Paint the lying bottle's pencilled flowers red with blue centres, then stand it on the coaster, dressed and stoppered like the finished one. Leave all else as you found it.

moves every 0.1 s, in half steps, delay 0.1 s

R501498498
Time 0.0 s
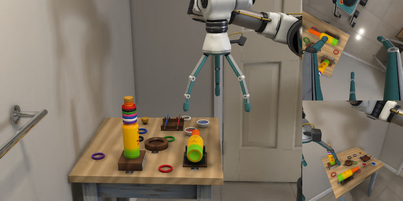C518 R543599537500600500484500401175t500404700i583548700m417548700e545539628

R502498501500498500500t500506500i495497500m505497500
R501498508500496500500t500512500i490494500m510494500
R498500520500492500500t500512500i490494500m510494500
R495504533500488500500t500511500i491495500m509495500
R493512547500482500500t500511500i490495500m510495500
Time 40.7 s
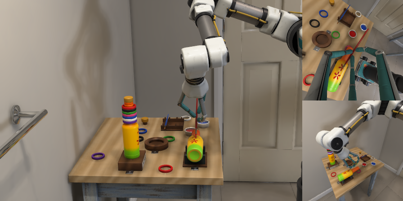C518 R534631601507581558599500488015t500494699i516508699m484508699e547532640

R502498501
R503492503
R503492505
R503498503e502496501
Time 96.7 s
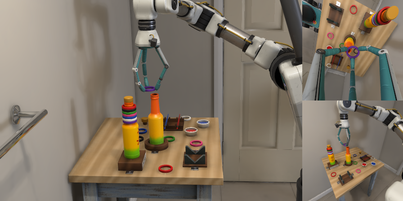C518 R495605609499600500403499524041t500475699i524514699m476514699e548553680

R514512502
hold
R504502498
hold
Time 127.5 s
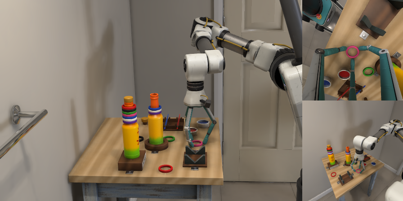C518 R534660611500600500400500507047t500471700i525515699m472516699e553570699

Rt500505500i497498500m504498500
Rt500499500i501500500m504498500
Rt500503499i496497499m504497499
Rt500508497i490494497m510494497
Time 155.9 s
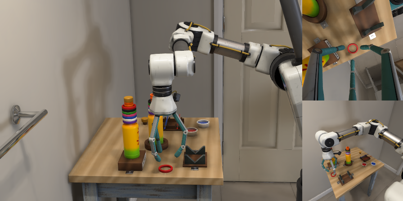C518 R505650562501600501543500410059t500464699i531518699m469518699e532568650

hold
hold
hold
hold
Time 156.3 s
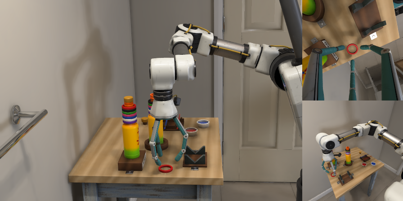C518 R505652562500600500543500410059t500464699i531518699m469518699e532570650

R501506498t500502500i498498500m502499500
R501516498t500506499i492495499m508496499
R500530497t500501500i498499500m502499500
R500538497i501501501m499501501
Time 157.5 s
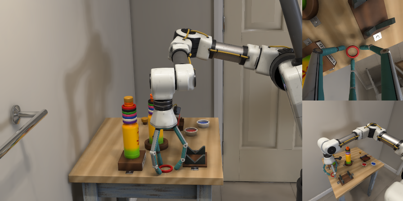C518 R504660562500600500543500410055t500466699i530517699m471517700e530575649

Rt500504500i496498500m504497500
Rt500504500i496498500m505498500
Rt500504500i496498500m505498500
Rt500504500i496498500m505498500
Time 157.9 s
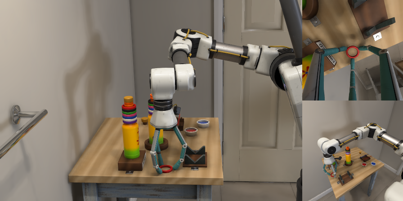C518 R504660562500600500543500410045t500471699i525515699m475514700e530575650

Rt500501500i497498499m503498499
Rt500506498i491495497m509495497
Rt500511497i485491495m515491495
Rt500512497i484491496m516491496
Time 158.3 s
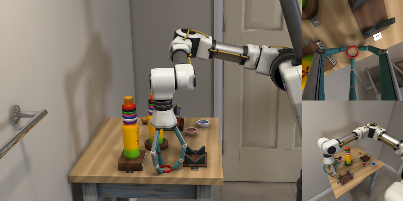C518 R504660562500600500543500410042t500473699i524514699m476514699e530575650

R503494500m515491496
R501484498
R500462503e506480502
R499434510e512464511
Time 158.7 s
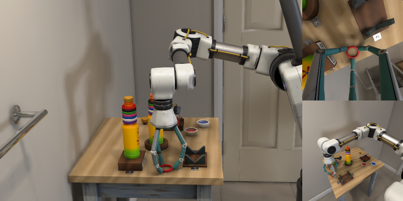C518 R505659562500600500543500410041t500473699i523513699m476514699e530574650

R499406526
R497384543
R495372554
R491364562e530444548
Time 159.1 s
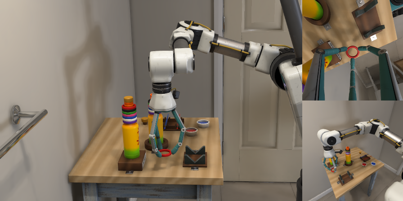C518 R504645567500600500543500410041t500473699i523513699m476514699e533568653

R491362564e532442542
R493362566e535442542
R492366573e534450546
R491376586e535462552
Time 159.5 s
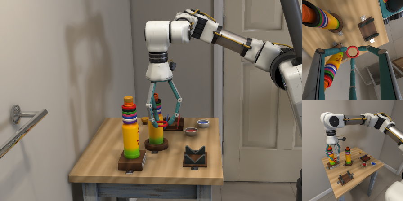C518 R502623577500600500543500410041t500473699i523513699m476514699e538558661

R488394601e534474562
R486418619e537484576
R485444623e536496580
R486470619e531510577
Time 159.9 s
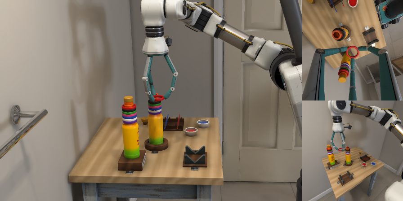C518 R500607594500600500543500410041t500473699i523513699m476514699e544552670

R489494594e523520565
R491510564e514516544
R498510533e506510524
R504510511
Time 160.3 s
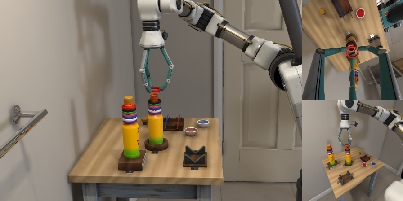C518 R498606609500600500543499410041t500473699i523513699m476514699e549554682

R500508503
hold
hold
hold
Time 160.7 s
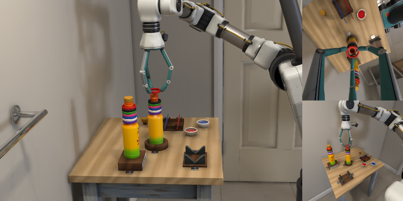C518 R498607610500600500543500410041t500473699i523513699m476514699e549554683

hold
R500506497
R500514497
R500528497
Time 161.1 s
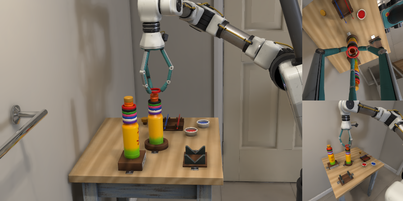C518 R498607610500600500543500410041t500473699i523513699m476514699e549554683

R501536498
R501536498
R501530498
R501518498
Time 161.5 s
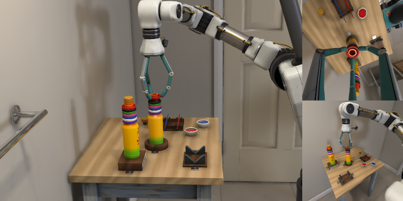C518 R497613610500600500543500410041t500473699i523513699m476514699e548557684

hold
hold
hold
Rt500508498i488494496m511493497
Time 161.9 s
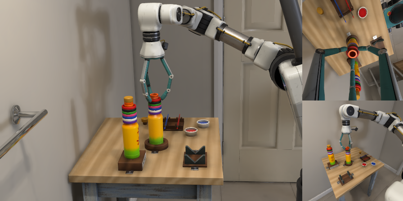C518 R497615610500600500543500410041t500473699i523513699m476514699e548558685

Rt500503499i496498499m504498499
Rt500499500i501500500m499500500
Rt500499500i501500500m499501500
Rt500498500i501501500m499501500
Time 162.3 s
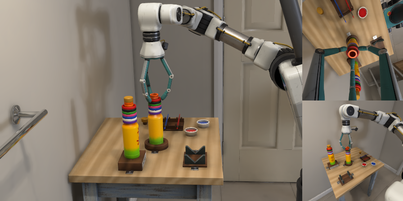C518 R497615610500600500543500410044t500472699i525514699m475514699e548558685

Rt500498500i502501500m498501500
Rt500497500i503502500m497502500
Ri503502500
Rt500498500
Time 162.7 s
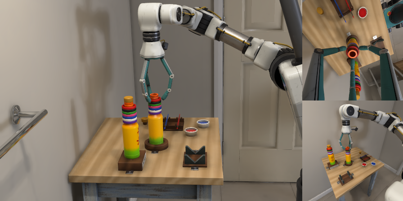C518 R497615610500600500543500410050t500469699i527516699m472516699e548558685

hold
R503494497
R503486497t500499500
R500472500t500499501
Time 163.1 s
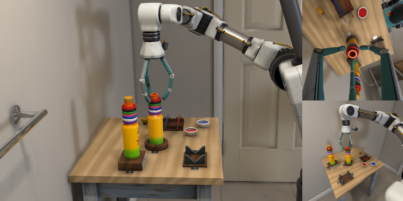C518 R497615610500600500543500410053t500468699i529517699m472517699e548558685

R498452514
R495438536e518480510
R488448574e526490534
R482472609e533506556
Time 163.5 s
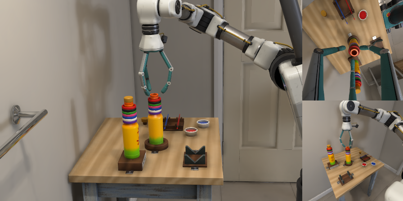C518 R497608613500600500543500410053t500467700i529517699m472517699e549556685

R479514630
R477552632
R480580623
R482594615e532568573
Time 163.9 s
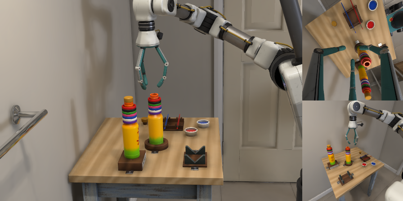C518 R493610633500600500543500410053t500467700i529517699m472517699e555559695

R483602610e531564565
R483608607
R483608607
R483608605
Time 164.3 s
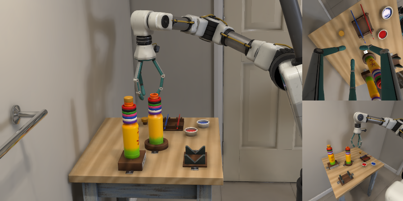C518 R490627651500600500543500410053t500467700i529517699m472517699e560569706

R485604593
R488594574e525548532
R493574547e513538519
R497550524e506526511
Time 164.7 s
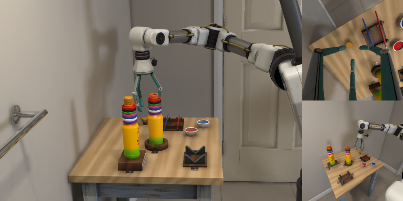C518 R487643666501600500543499410053t500467700i529517699m472517699e565579714

R501528508e503516505
R502514501
hold
hold
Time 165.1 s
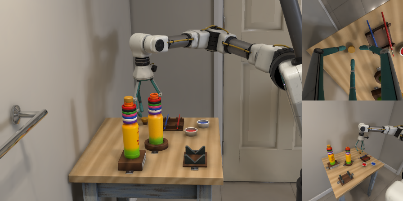C518 R487649668500600500543500410053t500467700i529517699m472517699e566582715

hold
hold
hold
hold
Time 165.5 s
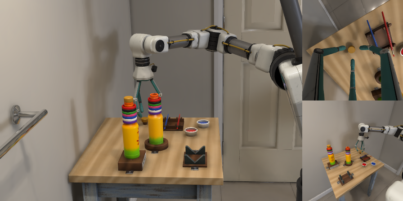C518 R487649668500600500543500410053t500467700i529517699m472517699e566582715

R500504500t500503500i498499500m502499500
R499514502t500506500i496498500m504498500
R497526503t500505500m504498500
R497534503t500507498i492495498m508495498
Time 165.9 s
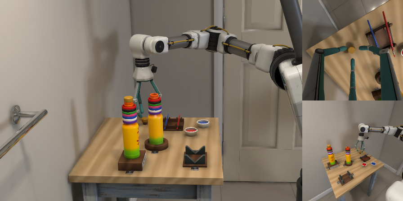C518 R486650669500600500543500410046t500471700i526515699m474515699e566583715

R499534502t500500499i499499500m501499500
R500528500
R501518498t500497501
hold
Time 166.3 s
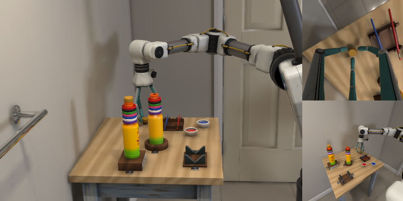C518 R486656669500600500543500410042t500472699i524514699m477514699e565585716

hold
hold
hold
Rt500505500i496498500m504498500
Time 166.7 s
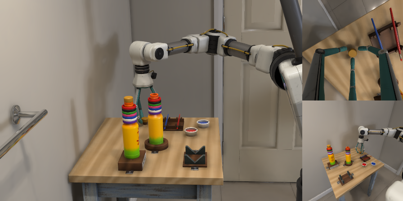C518 R486657669500600500543500410043t500472699i524514699m476514699e566586716

hold
Rt500505500i496498500
Rt500505500i496498500m503498500
Rt500505500i496498500m503498500
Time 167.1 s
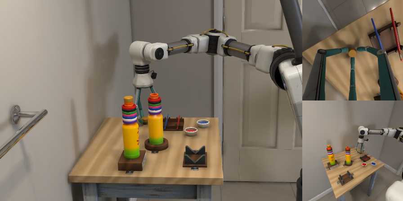C518 R486657669500600500543500410033t500478699i520512699m480512699e566586716

Rt500505500i496498500m503498500
Rt500500501i496497500m499500500
Rt500506498i493495498m507496498
Rt500518493i479488491m522487491
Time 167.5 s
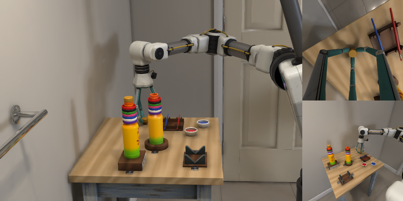C518 R486657669500600500543500410028t500480700i517510700m481511699e566586716

Rt500522491i475485488m528485488
R501490498t500520493
R501480498m526484489
R502458489i474484488m527483488
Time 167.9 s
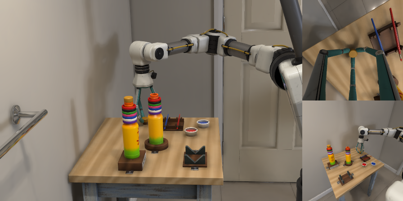C518 R486656669500600500543500410024t500484698i515510699m483511699e566586716

R505434473t500519493
R510410450t500520493i473484488m528483488e483462480
R515394425i472484487m529482487e480446472
R518386407t500521493i472483487m530482487
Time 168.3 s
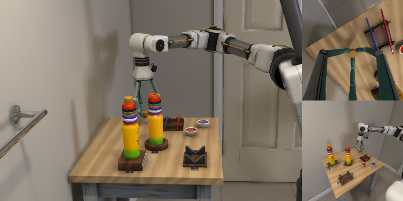C518 R486646665500600500543500410023t500484698i515510699m483511699e565583714

R522382397t500522492i471483486m531481486
R521382394i470482486
R523382392i470482485m532481485
R523382392t500523491i469482485m533480485e469432438
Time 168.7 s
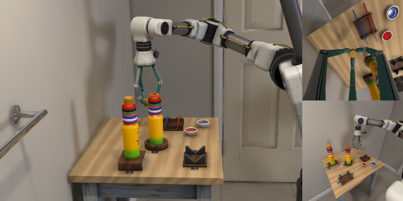C518 R489628649500600500543500410023t500484698i515510699m483510699e560573708

R523382392t500524491i468481484m534480484
R524388385
R525400378t500525490i467481483m535479483
R525422375i466480483m536479482e482424418
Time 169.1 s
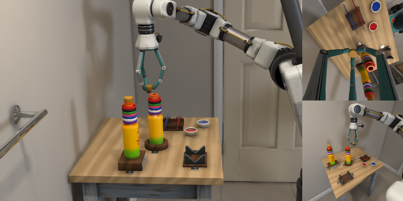C518 R493610632500600500543500410023t500484698i515510699m483510699e555561697

R525448378t500526490e485432420
R522476399i465479482m537478481e488454438
R515500431e485486463
R508512464e489502485
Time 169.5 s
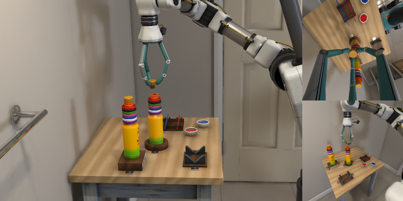C518 R497602614500600501543501410023t500484698i515510699m483510699e552550684

R506510484
R505506491
hold
hold
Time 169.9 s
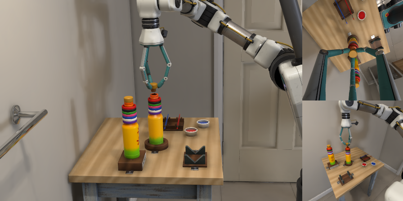C518 R497604611500600500543500410023t500484698i515510699m483510699e551550682

hold
hold
R503506497
R504512498498500499500
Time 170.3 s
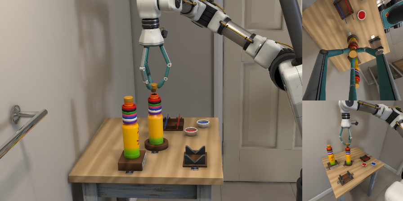C518 R497604611500600500543500410023t500484698i515510699m483510699e551550682

R504522498
R504524498
R503524497
R503522497
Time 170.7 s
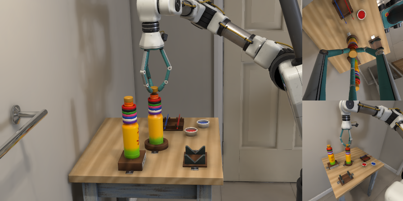C518 R498608611501600499543499410023t500484698i515510699m483510699e551552683

R501522498
R501520498
R501516498i464480482
hold
